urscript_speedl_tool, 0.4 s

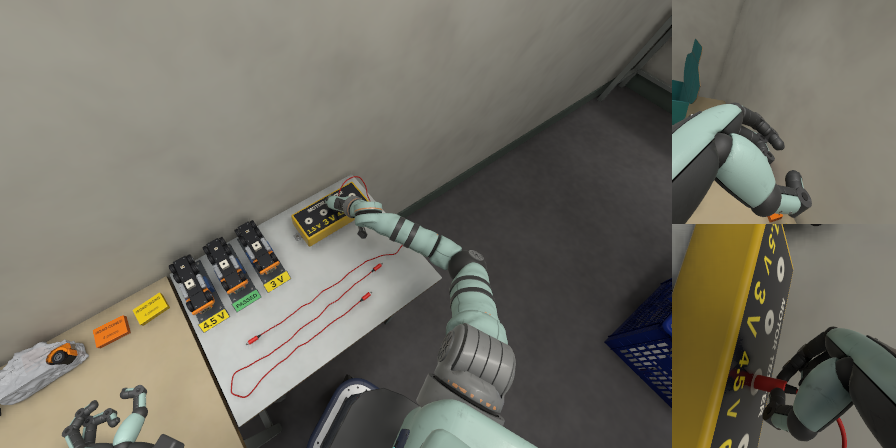R 15 884 573, 8 71 70, -98 -7 18, 3, tips 14 27 91, 15 45 93, 6 38 52. L -307 502 3, -39 29 87, 92 7 39, 16, tips 14 -19 90, 14 -59 91, 5 -37 63. Base. Camera 1744, 1 88 48, 100 -1 0

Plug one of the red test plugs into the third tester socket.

speedl(in_tool([-0.001, 0.000, -0.001, 0.00, 0.00, 0.00]), a=5) # right
rq_move(255) # right
set_thumb([-0.009, -0.049, 0.038]) # right
set_index([-0.015, 0.045, 0.051]) # right
set_middle([0.000, 0.000, -0.003]) # right
speedl(in_tool([0.000, 0.001, 0.000, 0.00, -0.01, 0.00]), a=5) # left
rq_move(205) # left
set_thumb([0.000, 0.000, 0.000]) # left
set_index([0.000, 0.000, 0.000]) # left
set_middle([0.000, 0.000, 0.000]) # left
set_base([0.000, 0.000, 0.000])
